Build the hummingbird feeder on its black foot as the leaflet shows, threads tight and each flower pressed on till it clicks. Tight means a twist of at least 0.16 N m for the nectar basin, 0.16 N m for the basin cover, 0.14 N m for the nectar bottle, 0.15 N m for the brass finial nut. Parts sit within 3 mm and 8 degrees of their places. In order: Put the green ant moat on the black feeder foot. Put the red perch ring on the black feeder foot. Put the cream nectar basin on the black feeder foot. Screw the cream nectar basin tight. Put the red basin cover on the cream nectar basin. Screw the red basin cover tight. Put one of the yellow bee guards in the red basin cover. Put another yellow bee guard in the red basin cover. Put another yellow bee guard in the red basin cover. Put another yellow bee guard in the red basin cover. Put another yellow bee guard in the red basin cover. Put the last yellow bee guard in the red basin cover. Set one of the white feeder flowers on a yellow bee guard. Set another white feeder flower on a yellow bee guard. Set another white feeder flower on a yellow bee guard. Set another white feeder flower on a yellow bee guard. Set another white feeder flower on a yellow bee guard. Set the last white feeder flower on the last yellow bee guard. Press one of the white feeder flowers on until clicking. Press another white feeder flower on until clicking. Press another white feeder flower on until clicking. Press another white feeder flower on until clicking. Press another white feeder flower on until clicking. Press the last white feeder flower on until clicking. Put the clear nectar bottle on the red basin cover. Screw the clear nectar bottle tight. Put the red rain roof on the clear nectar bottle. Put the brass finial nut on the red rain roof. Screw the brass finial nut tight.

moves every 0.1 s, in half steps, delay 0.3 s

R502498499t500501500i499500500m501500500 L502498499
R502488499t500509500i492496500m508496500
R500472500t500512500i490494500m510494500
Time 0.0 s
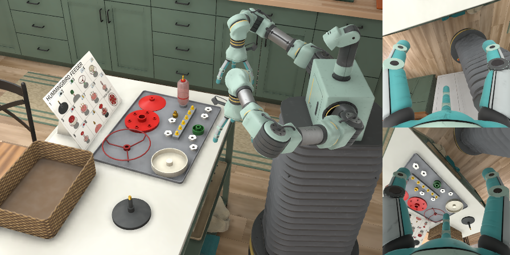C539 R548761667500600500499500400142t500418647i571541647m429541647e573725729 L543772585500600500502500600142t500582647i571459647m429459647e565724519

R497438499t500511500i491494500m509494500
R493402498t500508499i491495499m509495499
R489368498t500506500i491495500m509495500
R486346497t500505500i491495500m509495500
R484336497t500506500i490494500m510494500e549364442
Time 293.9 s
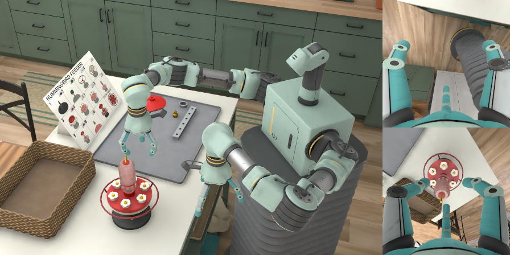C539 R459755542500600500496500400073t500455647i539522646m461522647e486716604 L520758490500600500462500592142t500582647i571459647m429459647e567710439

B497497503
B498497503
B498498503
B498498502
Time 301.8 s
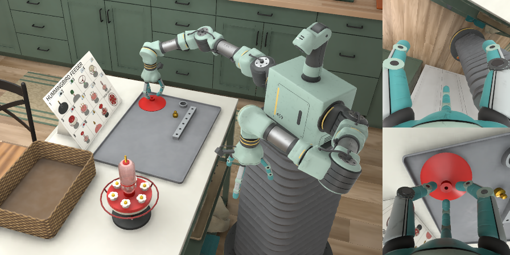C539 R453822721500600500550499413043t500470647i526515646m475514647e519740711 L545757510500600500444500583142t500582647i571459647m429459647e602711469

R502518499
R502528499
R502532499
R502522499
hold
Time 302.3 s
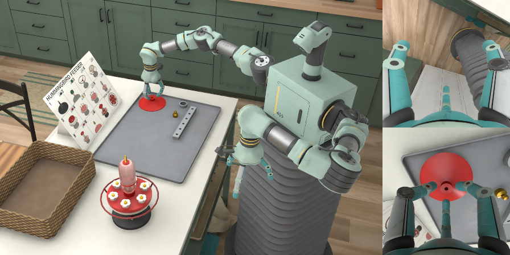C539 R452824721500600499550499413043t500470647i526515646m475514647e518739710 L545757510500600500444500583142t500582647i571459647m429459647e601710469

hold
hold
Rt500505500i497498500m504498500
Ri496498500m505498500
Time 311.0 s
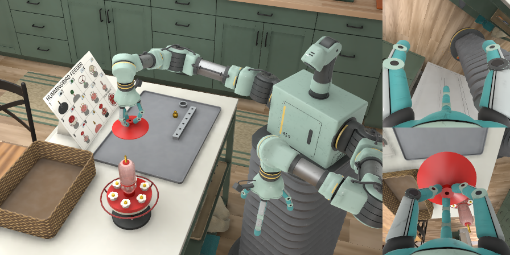C539 R444760585500600500559500419021t500482646i517510646m485509647e487724640 L556757476500600500435500576142t500582647i571459647m429459647e616710441

R510410364
R512428362
R512456364
R509514390
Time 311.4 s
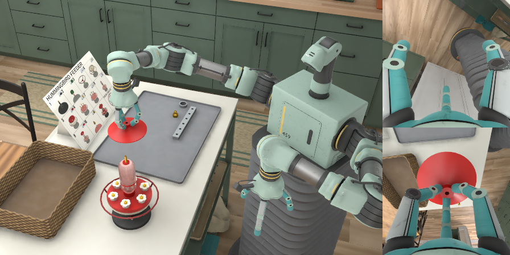C539 R444745563500600500559500419021t500482646i517510646m485509646e484710620 L556757476500600500435500576142t500582647i571459647m429459647e616710441

R506564423
R503582461
R503570484
R504538499
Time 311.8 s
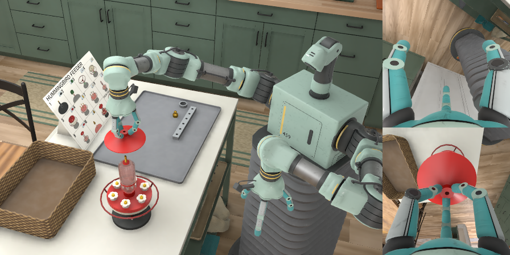C539 R446740542500600500559500419021t500482646i517510646m485509646e486703597 L556757475500600500435500576142t500582647i571459647m429459647e616710441

R505516502
hold
hold
hold
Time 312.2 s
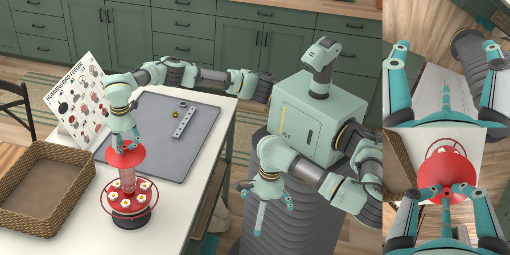C539 R445751538500600500559500419021t500482646i517510646m485509646e484711595 L556757476500600500435500576142t500582647i571459647m429459647e616710441

hold
hold
hold
R504498505
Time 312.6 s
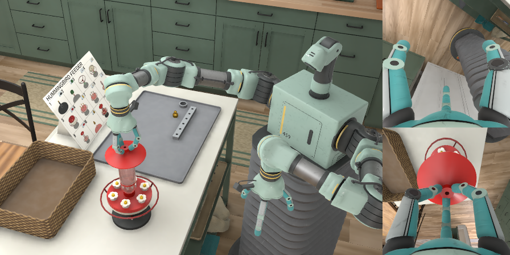C539 R445751538500600500559500419021t500482646i517510646m485509646e484711595 L556757475500600500435500576142t500582647i571459647m429459647e616710441

hold
hold
hold
hold
R503506501
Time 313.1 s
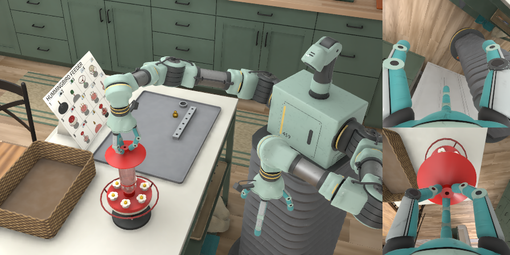C539 R445752539500600500559500419021t500482646i517510646m485509646e484711596 L556757475500600500435500576142t500582647i571459647m429459647e616710441

R503514501
R501526504498500501500
R501530504496500499500
R501532504
R503530501
R503530501t501509497m514493493
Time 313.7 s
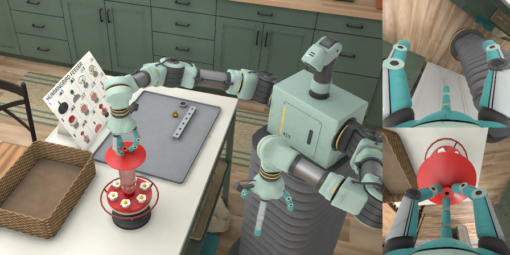C539 R445754539500600500559500419021t500482646i517510646m485509646e483713596 L556757475500600500435500576142t500582647i571459647m429459647e616710441

R504534501
R504532501
R504526501
R504516501
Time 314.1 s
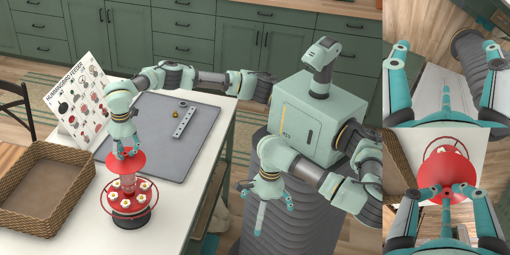C539 R445760539500600498559498420021t500482646i517510646m485509647e482717598 L556757476500600500435500576142t500582647i571459647m429459647e616710441

hold
hold
R503500501
hold
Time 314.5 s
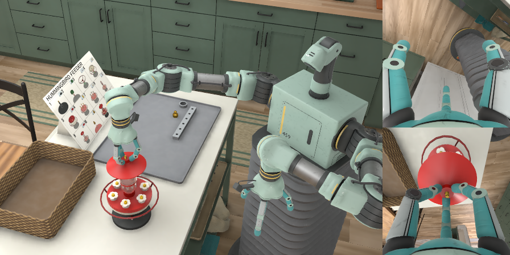C539 R445765539500600498559498420021t500482647i517510646m485509647e481721599 L556757475500600500435500576142t500582647i571459647m429459647e616710441

hold
Rt500505498i492496496m507497497
R503498501t500499500i499500500m501500500
R503496501t500498500i501501500m499501500
R503494501t500497500i502501500m498501500
R503482501t500496500i503502500m497502500
R505466507t500492500i507504500m492505500
R510444528500496500500t500492500i508504500m492505500
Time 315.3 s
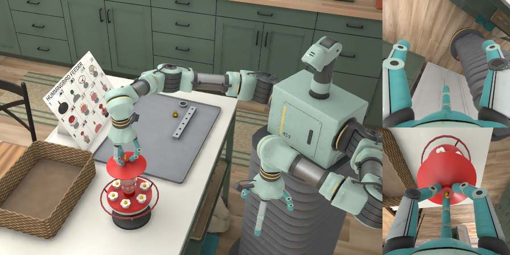C539 R445765539500600498559498419024t500480647i519511646m484509647e481721599 L556757475500600500435500576142t500582647i571459647m429459647e616710441

R519434557500492500500i505503500
R526456595501486502500i501501500
R533490626501480502500
R537524644500476500500
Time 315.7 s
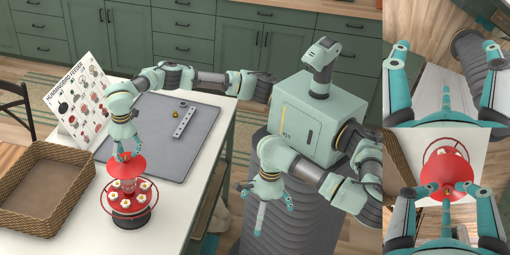C539 R445759541500600498560498420040t500472647i525515646m477514647e482718600 L556757475500600500435500576142t500582647i571459647m429459647e616710441

R538542650502474499500
R538550650502472499500
R539552648502472499500
R541550647502472499500
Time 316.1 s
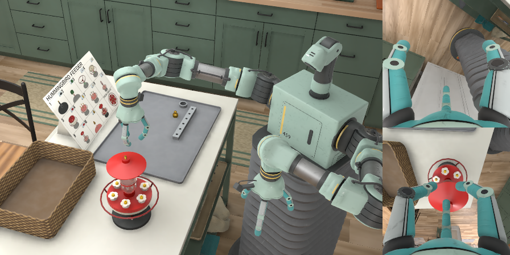C539 R450758561499600498569499427043t500471647i526515646m475515647e483717619 L556757476500600500435500576142t500582647i571459647m429459647e616710441

R540550645502474499500
R541550647502474499500
R539550648500474500500
R539550648500472500500
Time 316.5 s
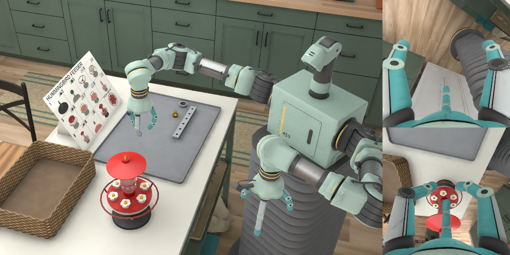C539 R456767585499600499579500439043t500471647i525515646m475515647e488724644 L556757476500600500435500576142t500582647i571459647m429459647e616710441

R539550648502472499500
R538550646502472499500
R538550646502474499500
R538550646500474500500
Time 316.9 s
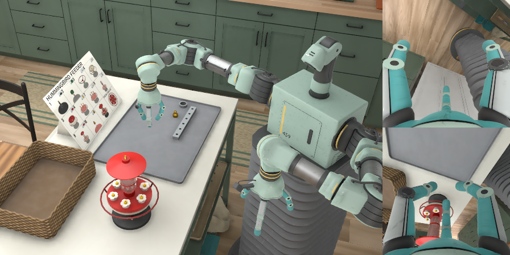C539 R462776610499600499588500452043t500471647i525515646m475515647e500731665 L556757476500600500435500576142t500582647i571459647m429459647e616710441

R539550648502474499500
R539548648502472499500e602524563
R541548647503472501500e601522555
R541550647501472502500e598516547
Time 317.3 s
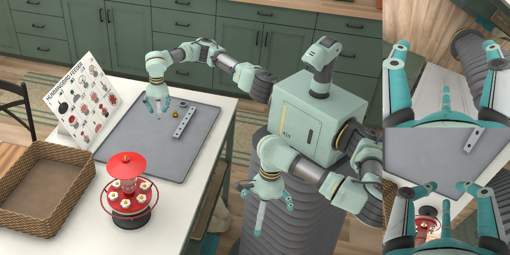C539 R468785634500600499594500466043t500471647i525515646m475515647e517737680 L556757476500600500435500576142t500582647i571459647m429459647e616710441

R539550648501474502500e595514540
R539550648502474499500e584506531
R538552646502474499500e575508524
R537566638502474499500e564514517
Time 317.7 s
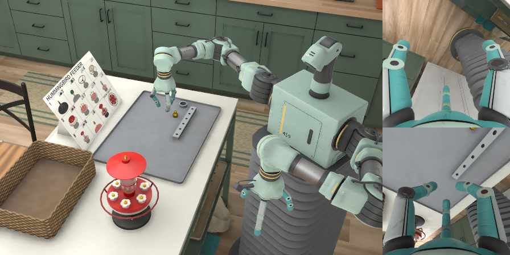C539 R474793658500600499598500481043t500471647i525515646m475515647e534741690 L556757476500600500435500576142t500582647i571459647m429459647e616710441

R534580628501478502500
R527596599501484502500
R520606572
R512594540e507546495
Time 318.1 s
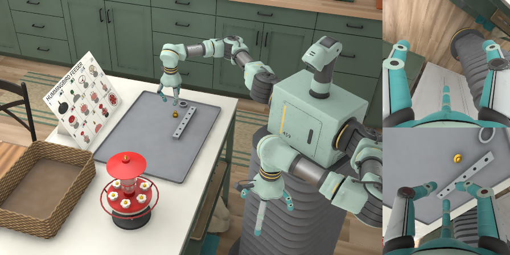C539 R480803682501600500600499496043t500471647i525515646m475515647e548742695 L556757476500600500435500576142t500582647i571459647m429459647e616710441

R508570521
R505538507
hold
hold
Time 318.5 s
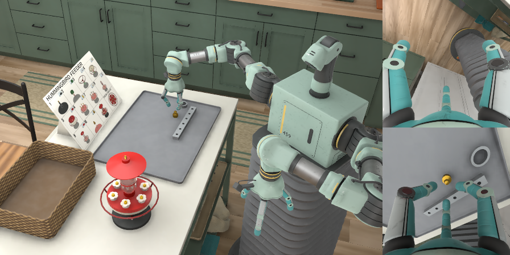C539 R483820693500600500600500501043t500471647i525515646m475515647e552748695 L556757476500600500435500576142t500582647i571459647m429459647e616710441

hold
hold
hold
R502496499
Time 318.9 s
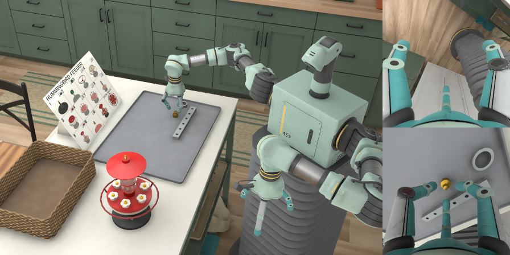C539 R483823694500600500600500501043t500471647i525515646m475515647e552751695 L556757476500600500435500576142t500582647i571459647m429459647e616710441

R501496497
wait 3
R502504499t500501499m501499499
R502516499t500501500i499499501m501499500
R502534499i499499500
R503548501
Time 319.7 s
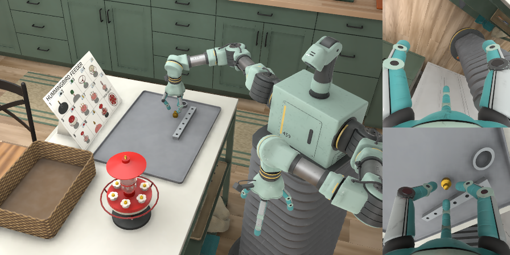C539 R483823694500600500600500501043t500471647i525515646m475515647e552751695 L556757476500600500435500576142t500582647i571459647m429459647e616710441

R503546501
R502536499
R502520499
hold
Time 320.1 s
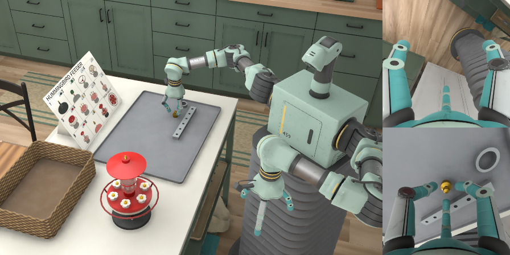C539 R483828694500600500600500501041t500472647i525514647m475514647e552753695 L556757476500600500435500576142t500582647i571459647m429459647e616710441

hold
hold
Rt500505500i497498500m504498500
Rt500512500i490494500m511494500
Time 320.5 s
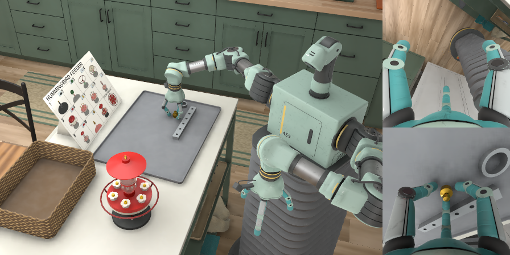C539 R482833694500600500600500501040t500472647i524514646m476514647e551756694 L556757476500600500435500576142t500582647i571459647m429459647e616710441

hold
Rt500503499i496498499m505497498
Rt500507497i491495496m510494495
Rt500512493i485491491m516491490
R502494499t500515493i483490490m518490490
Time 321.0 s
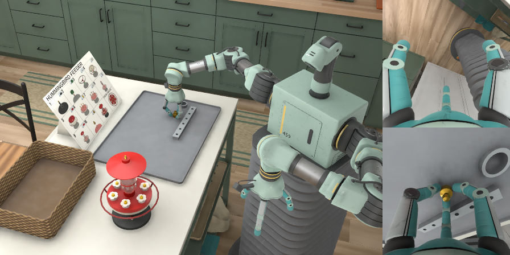C539 R483833694500600500600500501024t500481647i518510647m483510647e551756694 L556757476500600500435500576142t500582647i571459647m429459647e616710441

R502480499
R502464493500496500500e499490503
R495448468500486500500t500509496i490493495m510492495
R488436438500470500500
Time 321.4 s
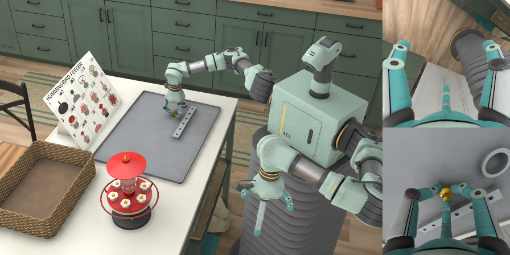C539 R483833694500600500600500501019t500482646i515509645m485509646e551756694 L556757476500600500435500576142t500582647i571459647m429459647e616710441

R479428406500452500500t500511495i489492494m512491493
R474424382500438500500t500513494i487491493m514490492e453458494
R470424366500430500500t500514493i485490491m516489490e440460488
R470426360500426500500e429464481
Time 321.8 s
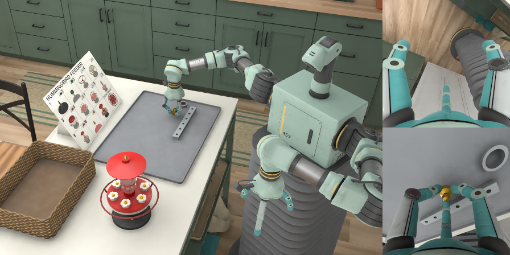C539 R482827690500600500600500507019t500482646i515509645m485509646e551753694 L556757476500600500435500576142t500582647i571459647m429459647e616710441

R470426358500424500500e421462476
R472426359499424498500e411466466
R472424357499424498500e407468459
R470424358499426498500e401472451
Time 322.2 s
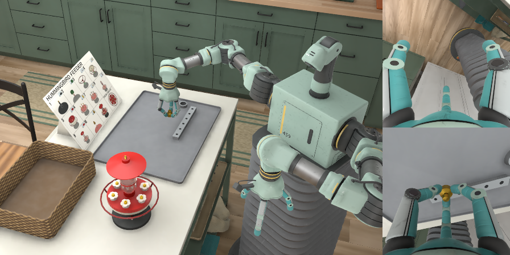C539 R476815669499600500590500543019t500482646i515509645m485509646e543746693 L556757476500600500435500576142t500582647i571459647m429459647e616710441

R470424358500426500500
R470426360500424500500
R470426360500424500500
R472426359498424501500i486489492m515489491
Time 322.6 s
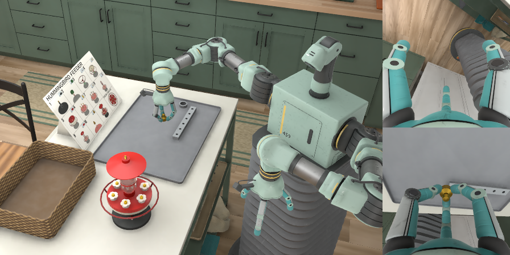C539 R471803646500600500564500577019t500482646i515509645m485509646e528740687 L556757476500600500435500576142t500582647i571459647m429459647e616710441

R472424357498424501500
R470424358497424499500
R470424358500426500500
R470424358500426500500
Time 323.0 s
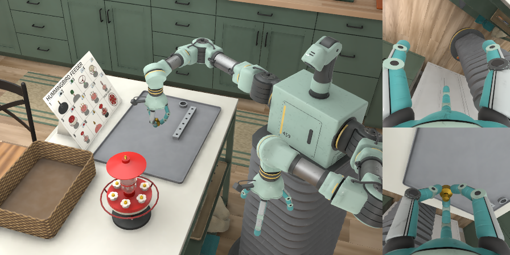C539 R465791623500600501525499597019t500482646i515509645m485509646e512736676 L556757476500600500435500576142t500582647i571459647m429459647e616710441

R472424359500426500500e422454373
R470424360500424500500e433442367
R470424360500424500500
R470424360498424501500
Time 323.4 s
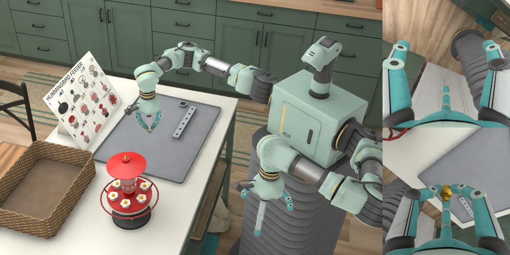C539 R460780600500600500483500599019t500482646i515509645m485509646e496731659 L556757476500600500435500576142t500582647i571459647m429459647e616710441

R470422360498424501500
R472422359498424501500
R472424359501424502500
R473430361501426502500
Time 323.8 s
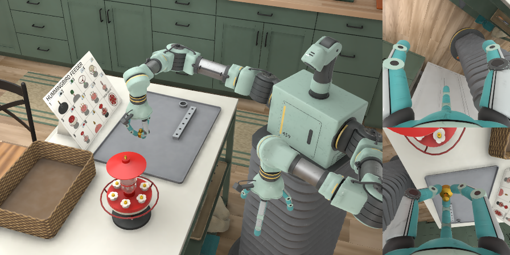C539 R454768576501600500443500582019t500482646i515509645m485509646e486722638 L556758476500600500435500576142t500582647i571459647m429459647e616710441

R476448375499436503500
R479474395499448503500t500515493i487488492m514488491
R488504432499466503500
R494524466
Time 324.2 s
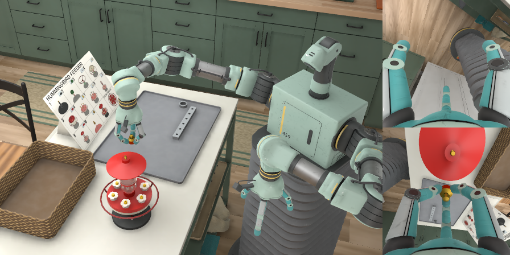C539 R449756553501600501414500551019t500482646i515509645m485509646e483711613 L556757476500600500435500576142t500582647i571459647m429459647e616710441

R498522490
hold
R503502503
hold
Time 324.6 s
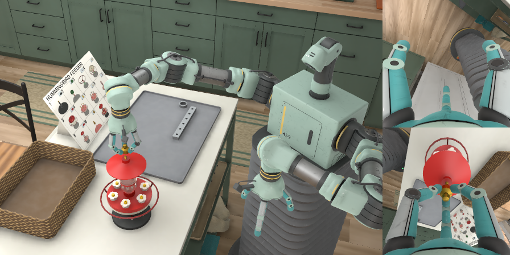C539 R446755539500600501404500529019t500482646i516508645m485508646e485708597 L556758475500600500435500576142t500582647i571459647m429459647e616710441

hold
hold
hold
hold
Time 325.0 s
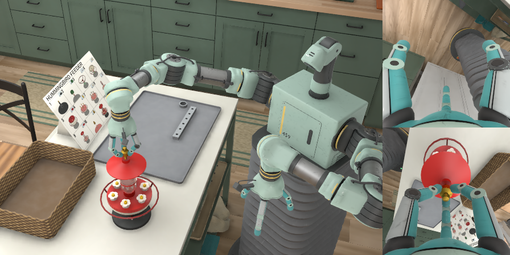C539 R445757539500600500404500528019t500482646i516508645m485508646e484709597 L556757476500600500435500576142t500582647i571459647m429459647e616710441

hold
R505498502
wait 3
R503500501497500497500
R501504504
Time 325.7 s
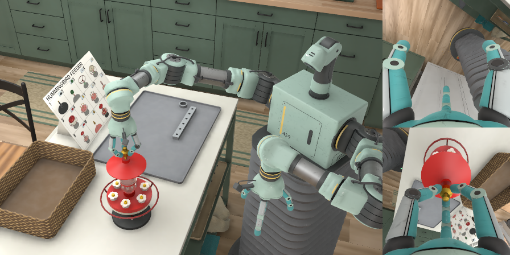C539 R446757539500600500404500529019t500482646i516508645m485508646e484710598 L556757475500600500435500576142t500582647i571459647m429459647e616710441

R501510504494500496500
R501514504
R503516503
R503514501m513488491
hold
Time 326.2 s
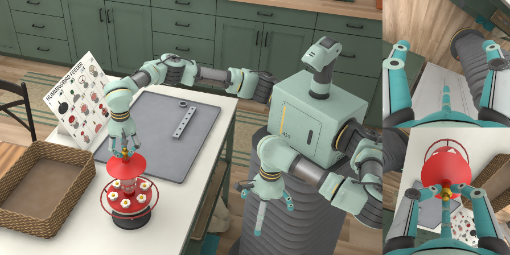C539 R445758539501600499404501528019t500482646i516508645m485508646e484711598 L556757475500600500435500576142t500582647i571459647m429459647e616710441

R504502501
hold
hold
hold
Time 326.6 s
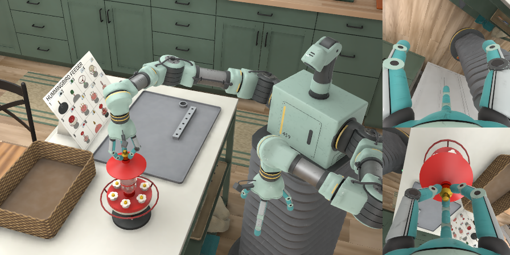C539 R445760539502600497404503528019t500482646i515508645m485508646e483712599 L556757475500600500435500576142t500582647i571459647m429459647e616710441

R504500501500546500500
R504500501500592500500
R505500502500630500500e496522499
R504500501500642500500
R504500501500644500500
